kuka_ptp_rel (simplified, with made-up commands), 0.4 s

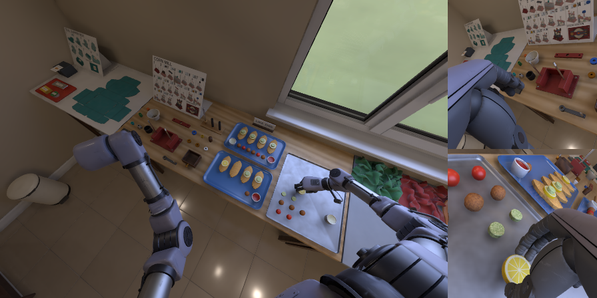R joints -29 55 76 111 -48 -98, 212 -533 27, 0 0 -100, 61 79 0, 39, tips 15 19 124, 23 72 125, 5 73 125, -12 41 61, -27 38 55. L joints 37 -18 97 -18 -96 -2, 608 166 390, 0 0 -100, -100 0 0, 96, tips 15 12 123, 26 -105 124, 5 -106 125, -16 -106 122, -40 -102 103. Torso joints 758. Base. Camera 219 -28 913, 44 -20 -88, -42 -91 0

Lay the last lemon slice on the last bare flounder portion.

R: PTP_REL {A1 -3.06, A2 3.31, A3 14.85, A4 -8.55, A5 6.08, A6 17.01}
R: GRIP(23.8)
L: PTP_REL {A1 0.03, A2 0.08, A3 0.04, A4 0.05, A5 -0.08, A6 -0.03}
